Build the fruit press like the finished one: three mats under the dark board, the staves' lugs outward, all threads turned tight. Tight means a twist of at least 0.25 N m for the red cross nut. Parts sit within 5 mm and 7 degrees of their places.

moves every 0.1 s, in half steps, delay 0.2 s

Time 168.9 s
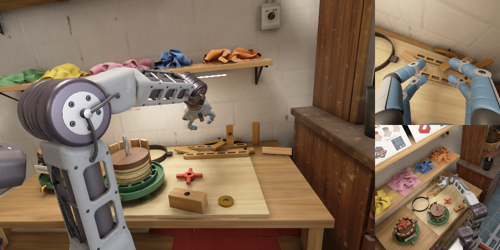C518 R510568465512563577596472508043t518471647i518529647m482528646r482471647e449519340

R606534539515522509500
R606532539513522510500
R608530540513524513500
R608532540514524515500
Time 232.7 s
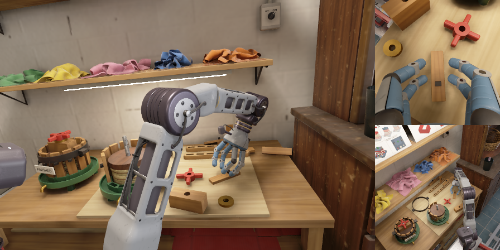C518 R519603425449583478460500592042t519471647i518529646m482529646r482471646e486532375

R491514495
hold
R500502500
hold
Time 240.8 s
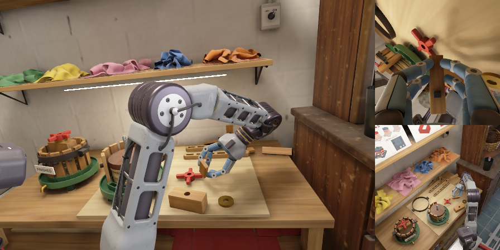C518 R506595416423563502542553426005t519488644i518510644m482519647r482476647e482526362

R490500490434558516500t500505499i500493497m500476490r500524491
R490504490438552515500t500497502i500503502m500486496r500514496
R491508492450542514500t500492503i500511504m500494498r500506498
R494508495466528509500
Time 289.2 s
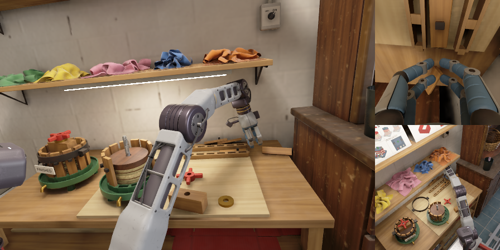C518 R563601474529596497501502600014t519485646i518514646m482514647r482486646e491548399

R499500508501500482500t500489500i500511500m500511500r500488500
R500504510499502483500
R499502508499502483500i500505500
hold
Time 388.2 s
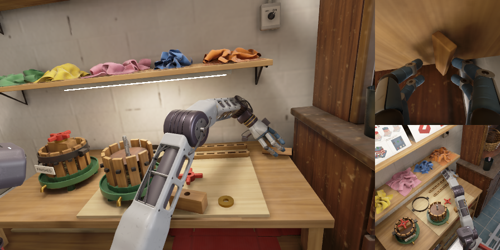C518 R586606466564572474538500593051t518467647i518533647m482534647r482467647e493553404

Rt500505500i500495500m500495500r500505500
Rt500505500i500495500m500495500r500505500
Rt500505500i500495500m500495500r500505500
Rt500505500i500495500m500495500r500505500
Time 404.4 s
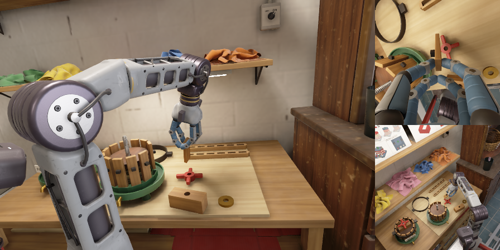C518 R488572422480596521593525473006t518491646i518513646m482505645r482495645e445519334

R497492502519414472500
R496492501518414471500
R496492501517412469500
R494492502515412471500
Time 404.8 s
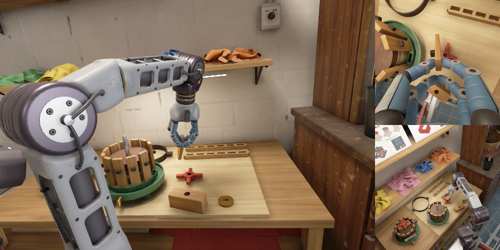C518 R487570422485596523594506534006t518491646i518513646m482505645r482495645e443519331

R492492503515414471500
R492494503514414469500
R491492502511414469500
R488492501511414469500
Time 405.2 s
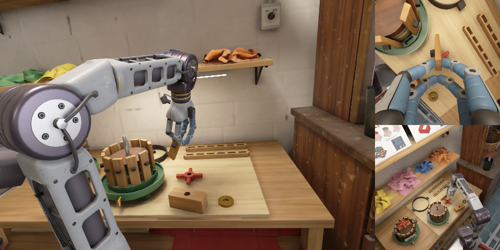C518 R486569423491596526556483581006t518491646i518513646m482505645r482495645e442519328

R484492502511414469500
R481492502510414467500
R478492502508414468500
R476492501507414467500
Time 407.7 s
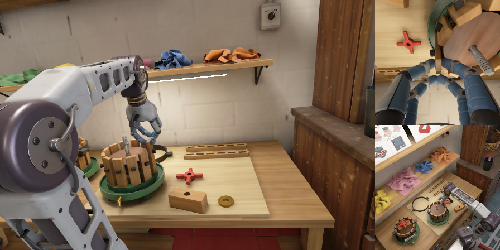C518 R460566425504593536401499512007t518490647i518514647m482506645r482494645e445522311

R500508500
R500512500
R500516500
R500516500
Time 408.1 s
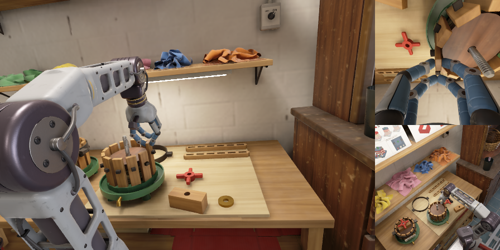C518 R459568425503593536401499512007t518490647i518514647m482506645r482494645e445522311

R500516500
hold
hold
hold
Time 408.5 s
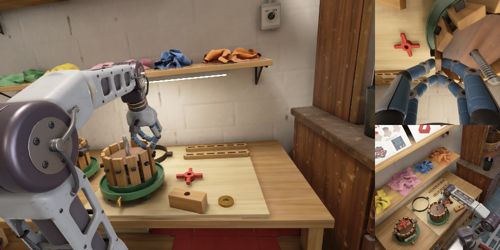C518 R459571425503593536401499512007t518490647i518514647m482506645r482494645e445523311

R500500500t500504498i500494498m500496498r500504498
Rt499500500i500499500m500499500r500501500
Rt500499500i500501500m500501500r500499500
hold
Rt500499500i500501500m500501500r500499500
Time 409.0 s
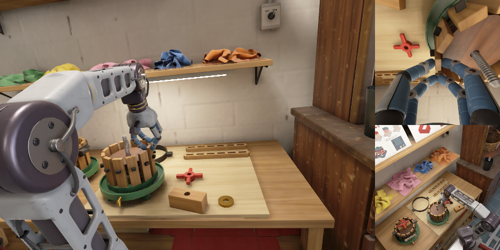C518 R459571425503593536401499512010t518489647i518515647m482507646r482493646e445523310

Ri500501500m500501500r500499500
Rt500495500i500505500m500505500r500495500
Rt500492499i500508499m500511500r500490500
Ri500506500r500490501
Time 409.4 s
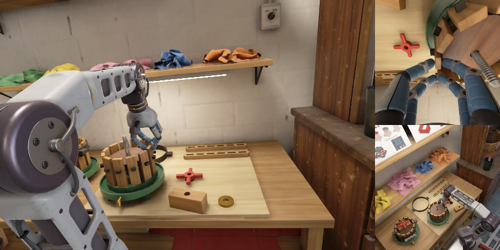C518 R459571425503593536401499512013t518487647i518516647m482508646r482491646e445523310

Rt501496500i500503500m500508501r500492501
Ri500499500
hold
R500488500m500501500
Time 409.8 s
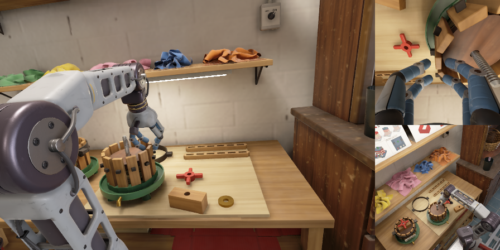C518 R459571425503593536401499512026t518480647i518522647m482519646r482481647e445523310

R500464500
R509456515501504504500i500499500
R524468544501512512500
R541492575500520523500
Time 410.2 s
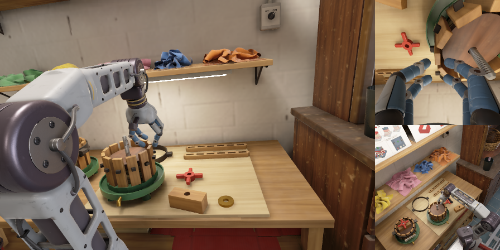C518 R460565426503593536401498513025t519480647i518520647m482519647r482481647e445522312

R551514592502528532500
R555538594504534540500
R553560588506538546500
R546578578505536549500
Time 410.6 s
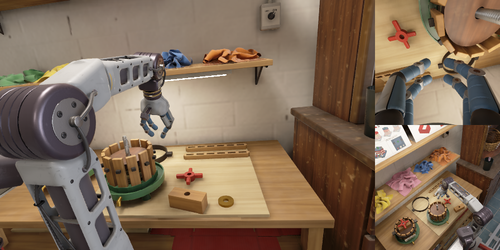C518 R469567443490592537407478530024t519480647i518520647m482519647r482481647e446519331

R536590569501534547500
R515596565494528538500
R492596565487520525500
R462590562478508507500
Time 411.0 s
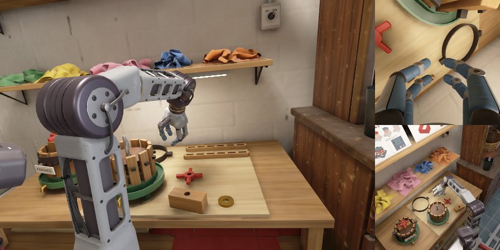C518 R475584458471586542429451550024t519480647i518520647m482519647r482481647e453519348

R436576558469496489500
R426558548467486477500
R434538536473484478500
R456520522482488484500
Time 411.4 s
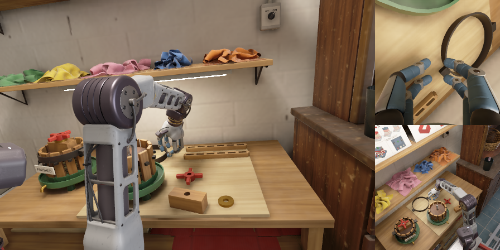C518 R465600469474593524427465559024t519480647i518520647m482519647r482481647e456522366

R479508509
hold
hold
R500500500
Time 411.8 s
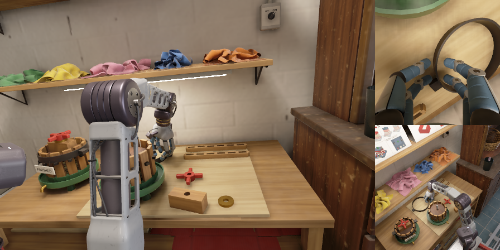C518 R459603472480597515422475557024t519480647i518520647m482519647r482481647e455524372

hold
R500504500
R497508500498502501500
R497516500
R497522500
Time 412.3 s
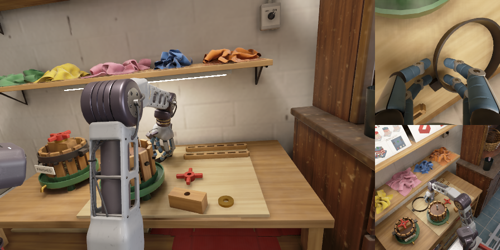C518 R459603472480597515422475557024t519480647i518520647m482519647r482481647e455524372

R500520500
hold
R500502500
hold
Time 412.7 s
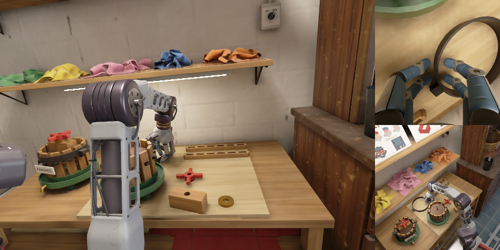C518 R459607472479597515423475558024t519480647i518520647m482519647r482481647e455524373

hold
Rt500504500i500497500m500497500r500504500
Rt500506500i500495500m500495500r500505500
Rt500506500i500495500r500505500
Rt500506500i500495500m500495500r500505500
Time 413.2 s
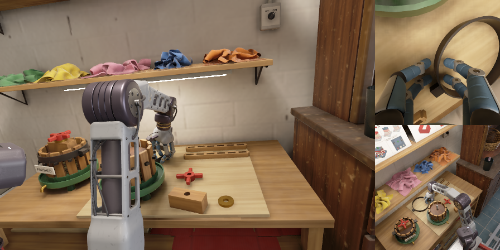C518 R459607472479597515423475558019t519483647i518518647m482517647r482483647e455524373

Rt500506500i500495500m500495500r500505500
Rt500506500i500495500m500495500r500505500
Rt500506500i500495500m500495500r500505500
Rt500501500i500495500m500495500r500505500
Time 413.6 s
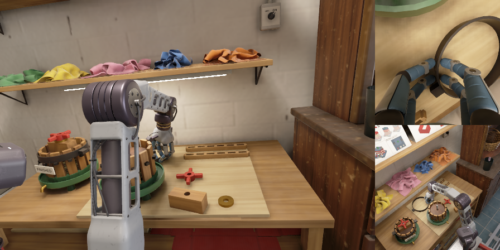C518 R459607472479597515423475558006t519491647i518512647m482512647r482489647e455524373

R502492499504500505500i500495500m500495500r500505500
R508476497510502510500t500503499i500499500m500499500r500503500
R513456490514512517500t500518491i500479489m500479489r500522488
R518440481515526526500t500531481i500461471m500461471r500539471
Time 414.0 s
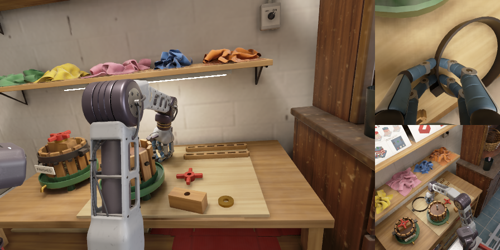C518 R459605471476596518424470557002t519491647i518509648m482509648r482492648e456524371

R518428468516536533500t500537471i500453456m500452456r500546456
R521416456515540536500t500535473m500454458r500545458
R521410446511534534500i500454458r500544459
R519410440508522527500t499534473
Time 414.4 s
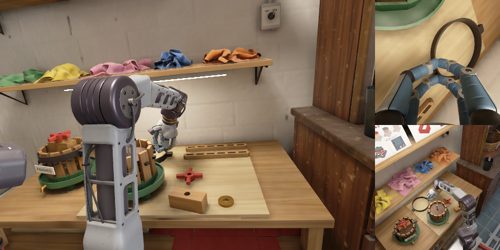C518 R462591466463586535446450568000t519497645i518506645m482505645r482497645e455520357

R514414433505510516500
R509418427505500506500
R505422422502492499500t500529478i500459466m500460467r500539467
R502424418498486491500t500523484i500465475m500467476r500532476
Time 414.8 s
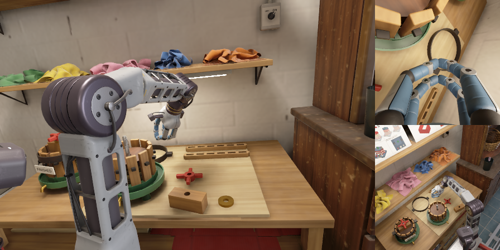C518 R465573453456579543460440570000t518498645i518506645m482505645r482496645e451519342

R496430414496482485500t500517489i500473483m500474483r500524483
R488436410494478479500t500510493i500482490m500483490r500516490
R483446407492476476500t500504497i500492496m500493496r500506496
R478454403489474473500t500498500i500501500m500502500r500498500
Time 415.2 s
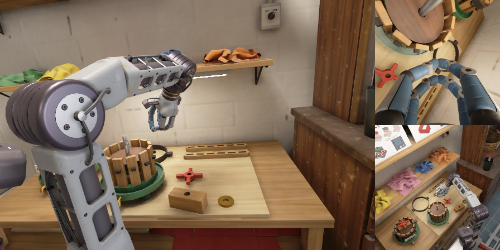C518 R464559435459583537448445565000t519496645i518506646m482505645r482495645e444519331

R473468404488474471500
R470484409486474473500
R474512431487480477500
R486542463t500496501i500503502m500504502r500495502
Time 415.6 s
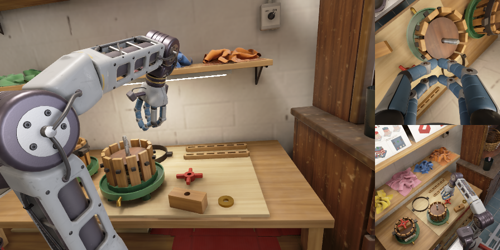C518 R460552415470592524428462558000t519494645i518508646m482508645r482493645e439521319

R496560488496496495500t500498501i500501502m500502502r500497502
R500562497t500499501i500499501m500501501r500498502
R500546500m500498500r500501500
Rt500502500i500497499m500496500r500503500
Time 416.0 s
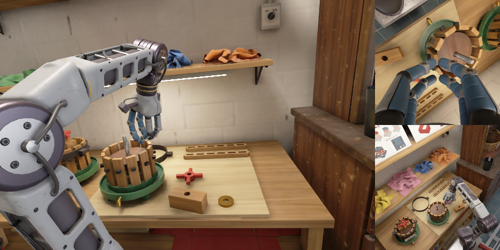C518 R458562410475595520423468555002t519491646i518509648m482510647r482490647e438522314

Rt500503500i500497499r500504500
R500500500m500497500
Rt500512493i500479489m500481489r500519490
R501500514499500498500t500510494i500482490m500483490r500516491
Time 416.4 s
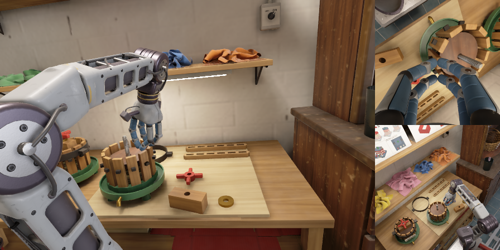C518 R458565410475595520423468555000t519494647i518507647m482507647r482493647e438522313

R504496540496498495500t500499498i500496496m500497496r500503496
R506492569495498491500t500488500i500511500m500511500r500489500
R511488593497496490500t500485501i500517501m500516501r500484501
R514494606504498492500r500486502
R518512608513498500500t500494501i500509501
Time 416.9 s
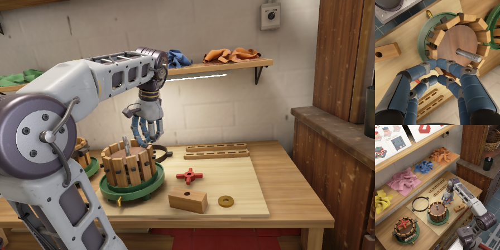C518 R459564420479596517421473555005t519488645i518509645m482509645r482490645e444520324

R518532600523500507500t500499500
R518552595530502512500m500501500
R510562588530504512500r500501500
R502566587525504509500i500499500m500499500r500501500
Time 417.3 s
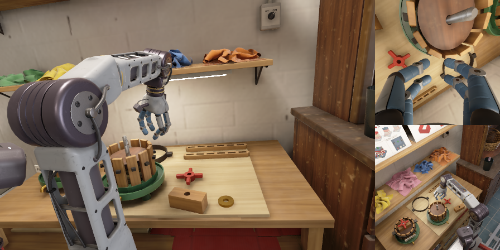C518 R462567441477594526421467551026t519479646i518521647m482521646r482479647e448519337

R490566589518504501500t500501500
R482566590511506494500
R478558578504506489500
R480546562501504489500
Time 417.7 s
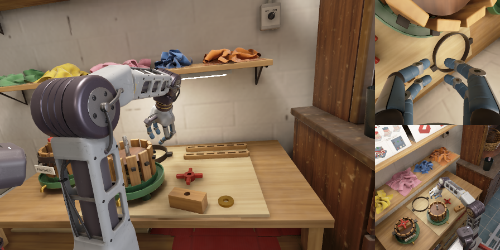C518 R462580460475588540423456547025t519480646i518520647m482520646r482480647e451519347

R485530539501502492500
hold
R498504504
hold
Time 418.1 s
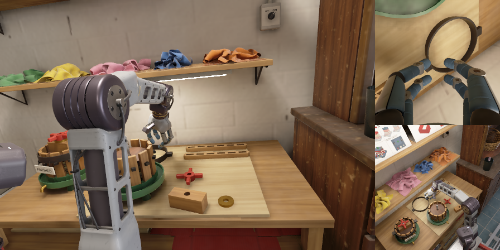C518 R458589472481589541422461549024t519480646i518520646m482520646r482480647e452520355

hold
R507510499498496507500
R512524499493492513500
R520544497485496519500
